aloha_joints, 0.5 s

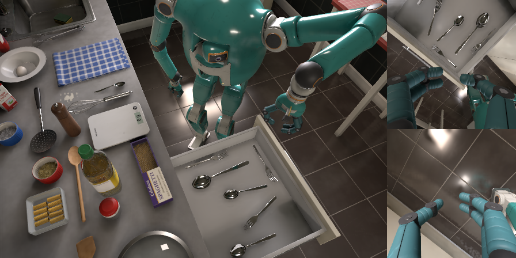R joints 9 28 -94 44 5 -23 3, -103 -346 328, -19 -12 -97, 1 99 -13, 30, tips 0 -24 146, 12 22 147, -12 22 147. L joints 23 124 -1 117 -58 71 -62, 387 370 1051, 14 -8 -99, -3 -100 8, 28, tips 0 23 129, 12 -22 131, -12 -22 131. Torso joints 448. Base. Camera 970 346 1832, -48 -25 -84, -45 89 0
[0.409, 2.158, -0.021, 2.044, -1.011, 1.239, -1.086, 0.22, 0.000, 0.023, 0.129, 0.012, -0.022, 0.131, -0.012, -0.022, 0.131, 0.157, 0.493, -1.637, 0.765, 0.084, -0.395, 0.054, 0.23, 0.000, -0.024, 0.146, 0.012, 0.022, 0.147, -0.012, 0.022, 0.147, 0.448, 0.000, 0.000, 0.000]

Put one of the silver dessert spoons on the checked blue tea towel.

[0.701, 1.900, -0.361, 1.887, -1.176, 1.308, -1.365, 0.22, 0.000, 0.023, 0.129, 0.012, -0.022, 0.131, -0.012, -0.022, 0.131, 0.155, 0.486, -1.641, 0.751, 0.091, -0.388, 0.050, 0.24, 0.000, -0.025, 0.146, 0.012, 0.023, 0.147, -0.012, 0.023, 0.147, 0.449, 0.000, 0.000, 0.000]
